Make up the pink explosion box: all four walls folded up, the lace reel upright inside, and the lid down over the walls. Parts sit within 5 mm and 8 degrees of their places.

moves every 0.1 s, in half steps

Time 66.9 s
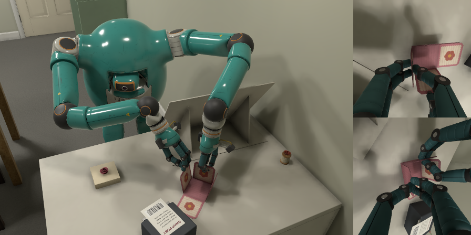C537 R513691436551581472571442461000t500499644i512505646m488505647e411664463 L534696437496600492450491414000t500507645i512493646m488495646e561616508

R508506493t500501500i500496499 L498502501t500501500i500499500m500499500
R506506494t500503499 L498500501t500502500i500498500m500498500
R504508495 L497500499t500503500i500497500m500497500
Ri500495498 L497494499t500504500i500496500m500496500
R501506497 L500484500t500512500i500488500m500487500
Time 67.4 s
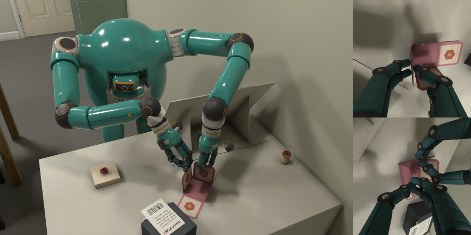C537 R514691435551581472571442461000t500499644i512505647m488505647e413664463 L534695438496600493450492414005t500512645i512489646m488491646e561616508

R502506496 L504466502t500514500i500486500m500484500
L505452504
R502506496 L503446505t500506500m500492501
R504506495 L506452506501494502500
R511506491504500507500 L525466506501462506500
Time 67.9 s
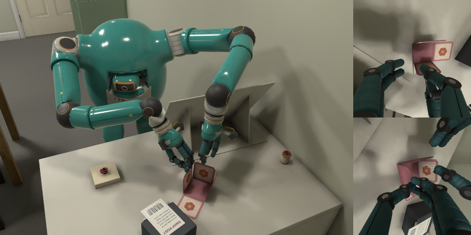C537 R516691434551582472571442461000t500499644i512505647m488505647e414663463 L535683439495600492454491412032t500525645i512476646m488476647e562611512

R521506485507502512500 L544482507503426510500e515484526
R535510477510502517500 L552490506503410512500
R544514472512500521500 L551492507503410512500
R546522471511500519500 L549492508503408512500
R543528475507500512500t500503499 L551490507503406512500
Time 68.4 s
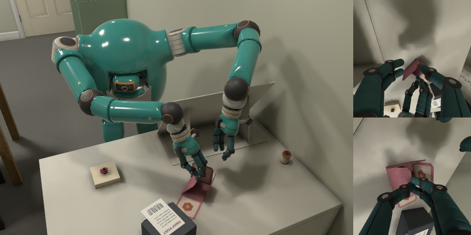C537 R526694428538590480579457456000t500498644i512505647m488505647e434653469 L548680442492599488535492407032t500525645i512475646m488476647e567608519

R534534480496500498500t500499500i500498499m500497499 L552488509503404512500e513488527
R524536486487500482500 L550490510503406512500e511486526
R513542487484502472500i500497499 L534494506502436508500
R509542492482500469500t500502499i500496498m500496498 L512496500501474502500
R506532499487500478500t500504499i500495498m500495498e456546489
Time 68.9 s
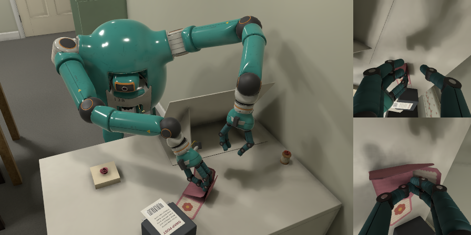C537 R531703425552581471570441461000t500497644i512504647m488504647e432662470 L557678443493599485580496439032t500525645i512475646m488476647e570606524

R503514501t500504498 L500502500500500500500
Ri500495498m500495498
Rt500503499i500496498m500496498
Rt500504498i500494497m500494497
hold
Ri500495498m500495498
Rt500500501i500498499m500498499 L500500500
Rt500498501i500499500m500499500
hold
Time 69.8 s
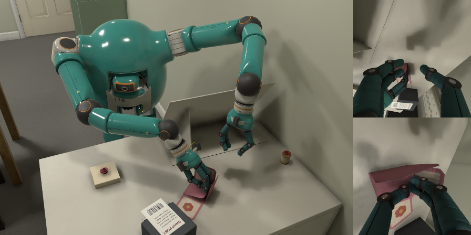C537 R532705425555578469568437462000t500498643i512505647m488505647e429664470 L557678443493599485580496440032t500525645i512475646m488476647e570606525

Ri500499499m500499499
Rt500498500i500499499m500499499
Rt500500499i500497499m500497499
Rt500499500i500498499m500498499
hold
Ri500498499m500498499
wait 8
Rm500499499
Ri500499499
hold
R499500498
R497486499506500510500
R494466501513500522500
R490452511517500529500t500499500
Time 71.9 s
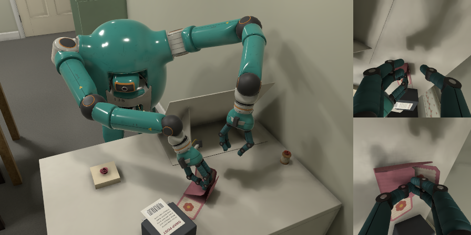C537 R531702425548583473572444459000t500497643i512505646m488505646e434659470 L557678443493599485580496440032t500525645i512475646m488476647e570606524

R481454516517500529500
R470458520
R460466523501500502500i500499500 L497500499
R451478524495500491500 L473504490503496498500
R452486526492500486500 L439510480508490498500
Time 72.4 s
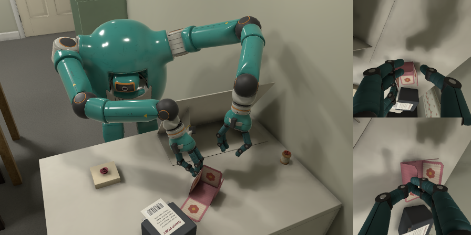C537 R522692430540589477578454457000t500497643i512505646m488505646e428654466 L555679443493599485580497440032t500525645i512475646m488476647e569606523

R463486520494500485500i500499500 L416514471511484496500
R478478513493500483500 L405516468513482495500
R466480520491500484500 L402516467514482496500
R436492538492500486500e409532487 L402518467512484497500
R417504549494500490500e395534492 L414516472510486497500
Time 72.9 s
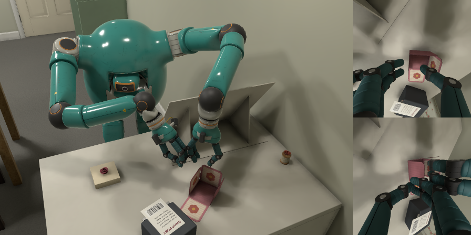C537 R510688437552580470570440461000t500496643i512504646m488505646e408662461 L531683434498600496588500453032t500525645i512475646m488476647e552606505

R414512551495498491500 L434512479508488498500
R416516550497498495500 L462506487506492499500
R416518550500500496500m500498500 L487504494
R440512536 L499500498
R476506514500500500500
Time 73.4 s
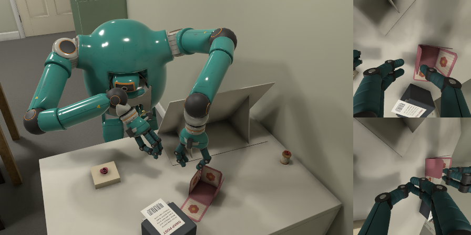C537 R488691449557576468566435463000t500496643i512504646m488504646e384671463 L521684430500600500591500459032t500525645i512475646m488476647e544608499

Rt500501500i500499499
hold
Lt500499500i500501500m500502500
L511514491503508505500t500495500i500504500m500505500
L530534480506516515500m500505500
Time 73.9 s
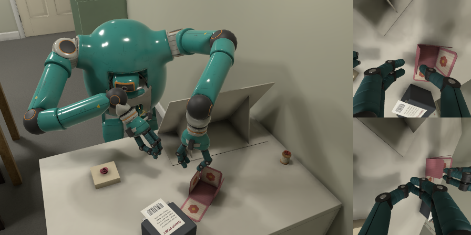C537 R488691449556576468566435463000t500496644i512504646m488504646e384671463 L523686429497600502589503455028t500523645i512477646m488478647e544609498

L528548481506514515500t500495500i500504500m500505500
L512548493503508505500t500495500i500504500m500506500
L497534499t500495500i500504500m500505500
L497520502t500495500i500504500m500506500
L500510500t500495500i500504500m500506500
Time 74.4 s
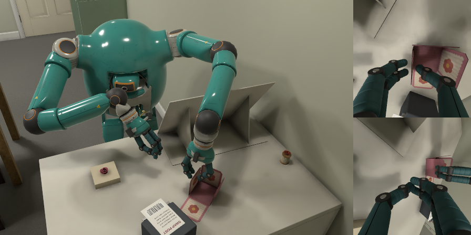C537 R488691449556576468567435463000t500496644i512504646m488504646e384671463 L525695428493600504586508450015t500516645i512482646m488485647e545618495

Lt500495500i500504500m500506500
Lt500495500i500504500m500506499
Lt500495500i500504500m500506499
Lt500495500i500504500m500505500
Lt500495500i500504500m500504500
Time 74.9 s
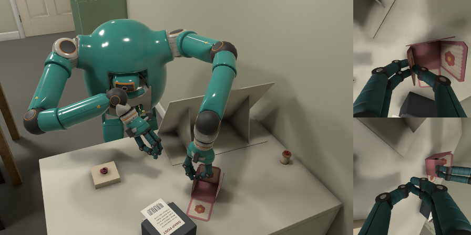C537 R488691449556576468567435463000t500496644i512504646m488504646e384671463 L525696428493600504586508450001t500509645i512488646m488493646e545618495

L498500508499520498500t500498500i500501500
L498500520496546498500t500496498i500503499m500503498
L502500527495566496500t500490495i500507497m500508496e519484517
L507500528495576496500t500485492i500512495m500512494e519484517
Rm500499499 L510500524494578497500t500486492i500511495e525488518
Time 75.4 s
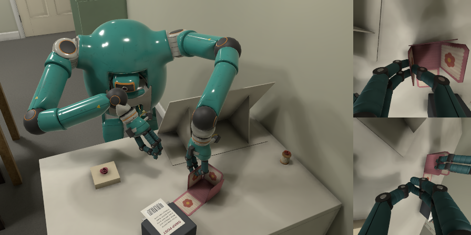C537 R488691449556576468567435463000t500496644i512504646m488504646e384671463 L526696433498600504551504414000t500506645i512490646m488495646e548616498

L512498521492578498500t500485492m500512494e528492520
L517500518492578498500t500486493i500510496m500513494e527496519
L520498514492580498500
L519498509493580500500
L519500505494578501500
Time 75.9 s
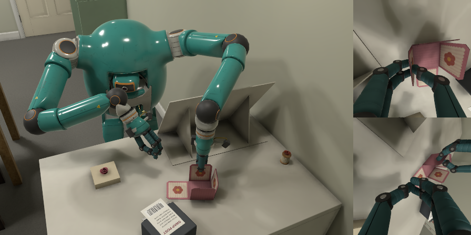C537 R488691449556576468567435463000t500497644i512504646m488504646e384671463 L531695437500600498480498402000t500506645i512491646m488495646e556615504

L519502500494566501500
L515504498494550501500
L508502498497530502500
L504502500500514500500
L500502500
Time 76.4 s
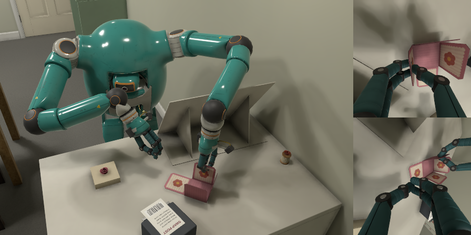C537 R488691449556576468567435463000t500497644i512504646m488504646e384671463 L533696437498600496449495414000t500506645i512491646m488495646e560617506

L498506501
L500506500
hold
hold
R510528482500492500500
R524556465500484500500
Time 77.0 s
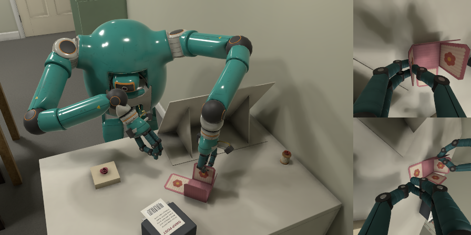C537 R489693448557576469567435464000t500497644i512504646m488504646e384671463 L533696437498600496449495414000t500506645i512491646m488495646e560618506

R528568458501482502500
R528564460500484500500
R522556471500488500500
R517544481500492500500
R516524488
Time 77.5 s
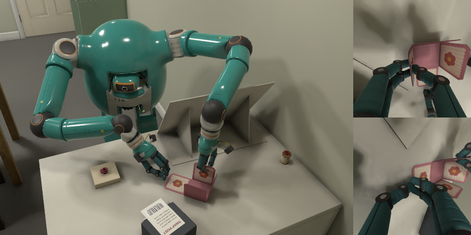C537 R496709439560577478572436473000t500497644i512504646m488504646e388677465 L533696437498600496449495414000t500506645i512491646m488495646e560618506

R517510493
R518502494t500501500i500497499m500497499
R515502494t500505497i500493497m500494497
R510496497t500504498i500495498m500496498
R508490498t500502499i500497499m500498499
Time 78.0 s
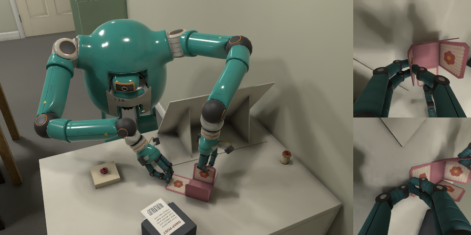C537 R499710438560577478572436473000t500497643i512504646m488504646e391676465 L534696437498600495450495414000t500506645i512490646m488495646e560618506

R506482499t500503499m500498499
R506476499t500504499i500497499m500497499
R509470499t500506498i500496499
R514464496t500507497i500495498m500496498
R522458494500500500500m500495498
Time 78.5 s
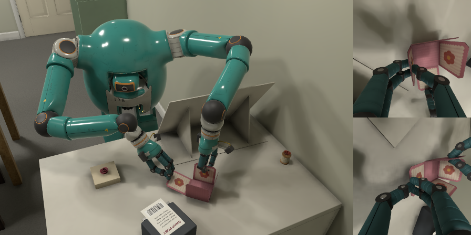C537 R500704437560577478572436473000t500497644i512503646m488504646e393673464 L534696437498600495450495414000t500506645i512490646m488495646e560618506

R530456492501500502500t500507496i500495497m500495497
R537460488503500505500t500508496i500494497m500494497
R545464485504500507500t500508496i500493497m500493497e557454490
R550472482505500509500t500509496i500492496
R548482483505500509500m500492497
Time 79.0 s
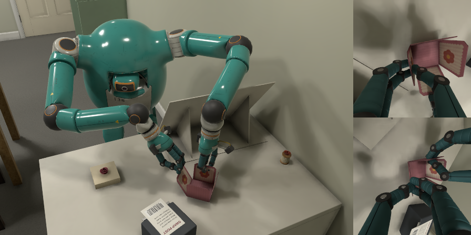C537 R510693434556580480575440472000t500498643i512503646m488504646e406663461 L534696437498600495450495414000t500506645i512490646m488495646e560617506

R531494489t500509496
Rt500506499i500494498m500494498
Rt500502500i500497499m500497499
hold
Rt500502499m500495498 Lt500490495i500508497m500509496
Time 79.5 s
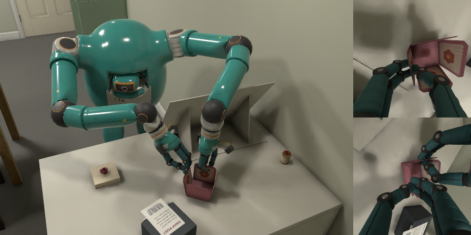C537 R514691433554582481577442472000t500499644i512505647m488505647e411660462 L534696437498600495450495414000t500506645i512490646m488495646e560617506

R503506498m500495498 Lt500496498i500503499m500503498
R507506496 L498502501t500501500i500499500m500499500
R507506496 L498500501t500502500i500498500m500498500
R505508497 Lt500503500i500497500m500497500
R503508498 L497494499t500504500i500496500m500496500
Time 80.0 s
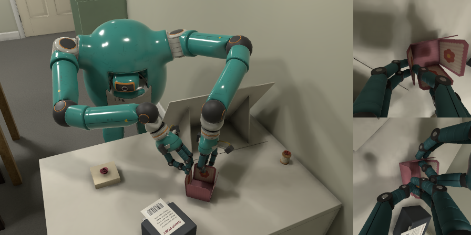C537 R515691432555581480576442472000t500499643i512505647m488505647e412660462 L533696437498600496450495414002t500509645i512487646m488492646e560617506

R503508498499502503500 L500486500t500514500i500488500m500486500
L504466502t500521500i500481500m500479500
R502508499 L503452505t500525500i500476500m500474500
R501506497 L503446505i500484500
R505506497 L509452507498494501500i500493500m500489500
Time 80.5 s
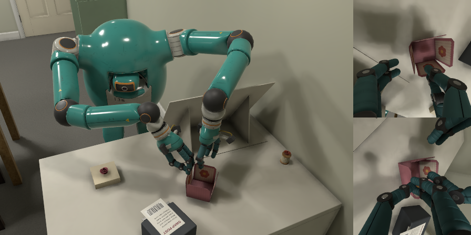C537 R516691432554582480577442472000t500499643i512505647m488505647e413660462 L534687438498600495450495414051t500534645i512464646m488467646e561613509

R515506494504500507500 L536470518497466506500e527480538
R523506489505500513500 L561490529493438511500e546484559
R536510483506500518500 L573500534492428514500e551490567
R544514481508502521500 L569500531492430514500e547494568
R541518483508502518500 L562502526493436511500
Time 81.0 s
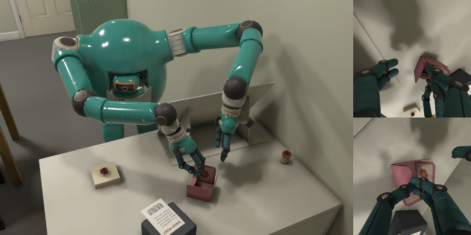C537 R525692428543589484583454469000t500498644i512505647m488505647e429652466 L549683446493599485504485401057t500538645i512463646m488464646e571610523

R533522485505502513500 L555498523493440511500
R532522488502500508500t500503499 L551500523494444510500
R529524490496500498500t500501500i500497499m500497499 L538500517495460508500
R523532491492500482500i500496499m500497499 L517500509
R514542489488502472500 L503502501500496500500
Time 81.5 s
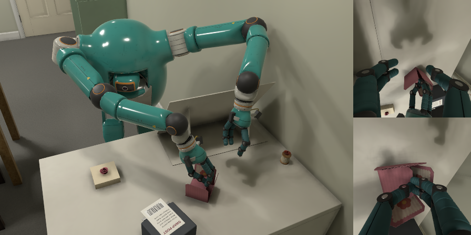C537 R532699426544588484583453469000t500498644i512504647m488505647e442650474 L559683450493597478538482409057t500538645i512463646m488464646e577611534

R511546491487502466500i500497498
R508534498489500474500t500501500
L501500502
R501504502t500502499i500496498m500496498
Ri500495498m500495498
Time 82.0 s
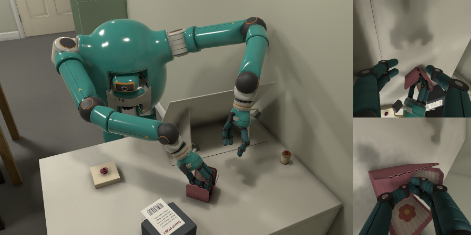C537 R534705425559578478573437473000t500498644i512505646m488505647e432662470 L559683450493597478539482410057t500538645i512463646m488464646e577611534

R500504500t500503499
R500504500500500500500t500504498i500494497m500494497
hold
Rt500499500i500497499m500497499
Rt500498501i500498500m500498499
Rt500498501i500499500m500499500
Rt500498501m500499499
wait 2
Rt500501499i500496498m500495498
Rt500505497i500493496m500492497
Rt500504498i500494497m500494497
Rt500498501i500499500m500499500
Rt500503499i500495498m500495498
Rt500507496i500491496m500491496
hold
Rt500507497m500492496
Rt500508497i500491496m500491496
hold
Rt500506498i500493497m500493497
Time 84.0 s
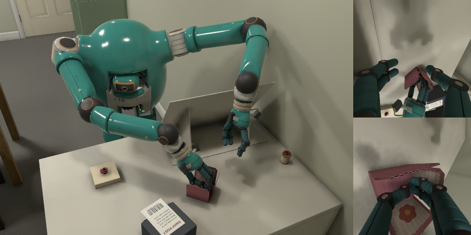C537 R534705425559578478573437473000t500499644i512504647m488504647e432662470 L559683450493597478539482409057t500538645i512463646m488464646e577611534

Rt500503499i500494498m500495498
Rt500502499i500495498
Rt500501499i500496498m500496498
R499502498
R497490499503500510500t500502499i500495498m500495498
R493470500509500523500t500504498i500493497m500493497
R489454504514500531500t500505498
R481452511514500531500t500504498i500494497m500494497
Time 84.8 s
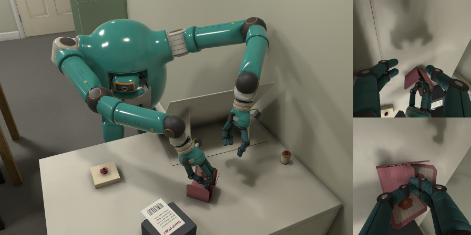C537 R532699425545588483582452469000t500499644i512503646m488503646e439653473 L559683450493597478539482409057t500538645i512463646m488464646e577611534

R474460515509500523500i500495498m500495498
R469470514502500508500
R462478511498500497500
R457484514497500490500e413526454
R455486517496500486500t500501499i500497498m500497498
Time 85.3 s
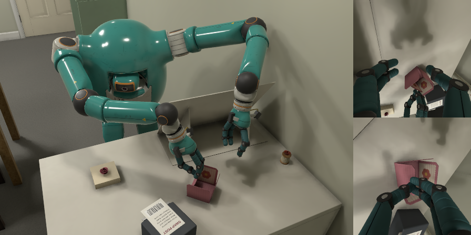C537 R522692429544588483583453469000t500498644i512504646m488504647e430651467 L559683450493597478539482409057t500538645i512463646m488464646e577611534

R462484515495500484500t500498501i500499499m500499499
R476478510494500482500m500500499
R462482518494500482500m500499499
R429492533493500483500
R409504547495506487500
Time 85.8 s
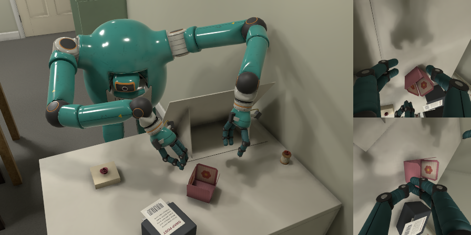C537 R508688435556579477574439471000t500497644i512504646m488504646e406660461 L559683450493597478539482409057t500538645i512463646m488464646e577611534

R409510558498512492500
R415514564500518496500
R420516566500520496500t500499500m500499500
R442512548499514498500i500499500
R474506520
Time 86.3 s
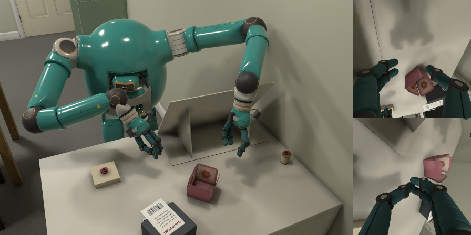C537 R488691449556576468567435463000t500497644i512504646m488504647e384669462 L558683450493597478539482409057t500538645i512463646m488464646e577611534

hold
Ri500499499
hold
hold
R500496500 L500494500
R500480500499500498500e501492506 L499478498497500499500e508508505
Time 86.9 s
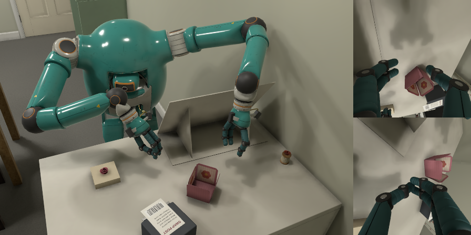C537 R488691449556577469567436463000t500497644i512504646m488504647e384668462 L559683450493597478538482409057t500538645i512463646m488464646e577610534

R500458500497500499500e505480516 L500456500e513508511
R501442502497500499500e507468524 L501442502497500499500e509500511
R500444500e507466528 L500444500e504494507
R500458500e505468532 L500458500e498496501
R500480500t500499500e501474537 L502478499e493500500
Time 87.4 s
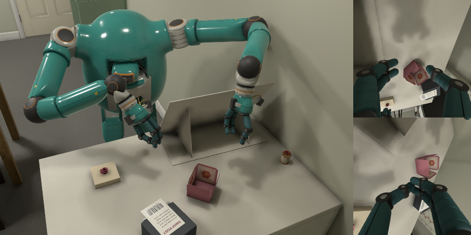C537 R488678449556576467567435464000t500497644i512504646m488504647e385661468 L559670450494597476538480410057t500538645i512463646m488464646e579610537

R498504501503500501500e501496530 L502504499504500502500e494518494
R498514501i500500499e502512515 L500516500e499524494
R500514500503500501500i500500499
Ri500500501
Ri500500501
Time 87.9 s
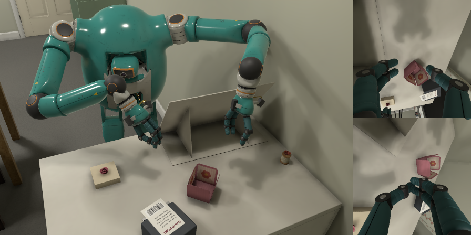C537 R488678449556577469567436463000t500497643i512505646m488504646e386661472 L559670450493597478538482409057t500538645i512463646m488464646e578614536

L498496501500498500500
Ri500499499 L497478495511484507500
R499498498m500500499 L496454489525466515500
L500444493534454519500
L506450506539446519500
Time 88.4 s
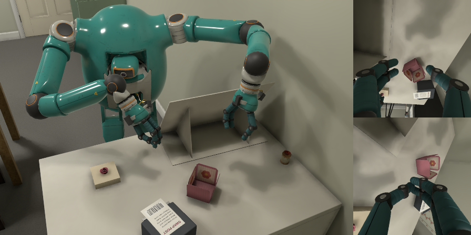C537 R488678449556577469567436463000t500497643i512504646m488504646e385661472 L558663449488599488554496416057t500538645i512463646m488463646e574611528

L516460519541442515500
L526472529540442509500
L534486538539442503500
L540498544540440497500
L543510542537440492500
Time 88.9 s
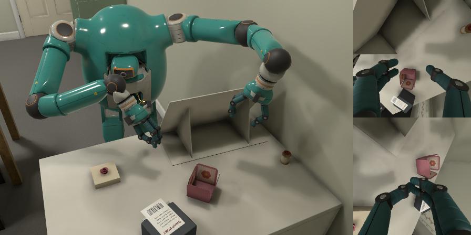C537 R488678449556577469567436463000t500497643i512504646m488504646e385661472 L565655459477596516590528467057t500538645i512463646m488463646e569610522

L547520540536438486500
L549530536533438481500
L548538527528438477500
L547544517523438472500
L546546508517438469500
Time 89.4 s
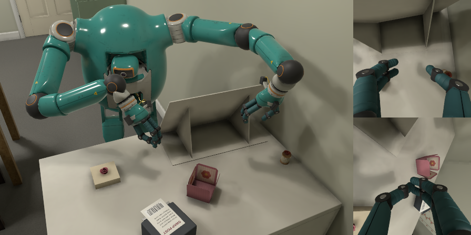C537 R488678449556577469567436463000t500497643i512504646m488504646e385661472 L577664467480593530595511529057t500538645i512463646m488463646e569613521

Rt500499500 L546548496510438466500
L546548487505438465500
Ri500501500 L546548480499438463500
Ri500501500 L548546479492440463500
Ri500500501 L553546480486440464500
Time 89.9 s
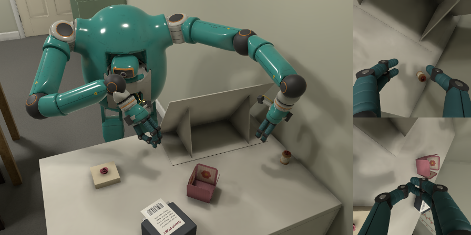C537 R488678449556577469567436463000t500497643i512504646m488504646e385661472 L589675465493596527567485573057t500538645i512463646m488463646e568617519

Ri500499500 L558542484481440467500
L565538492473440470500
L571538502468442470500
L566530510470452476500
L551522512475466485500
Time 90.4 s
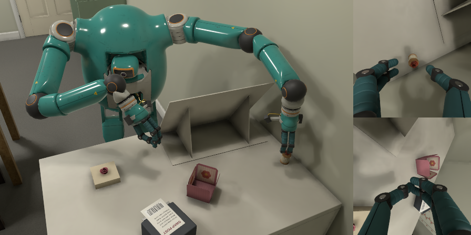C537 R488678449556577469567436463000t500496643i512504646m488504646e385661472 L607686463513599507514491599057t500538645i512463646m488463646e575618530

L531512510484480493500
L512504505494492497500
L503500501
hold
hold
hold
